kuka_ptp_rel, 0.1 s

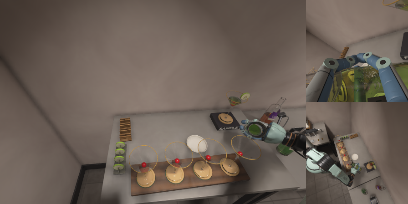R joints 56 48 98 80 90 15, 459 -273 226, 73 67 -17, 6 -31 -95, 6, tips 0 -3 144, 7 3 145, -19 12 143. Torso joints 311. Base. Camera 54 203 751, 75 -6 -66, -8 -100 0

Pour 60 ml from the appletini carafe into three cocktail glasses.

PTP_REL {A1 -0.01, A2 0.13, A3 -0.04, A4 0.12, A5 -0.11, A6 -0.92}
GRIP(16.8)
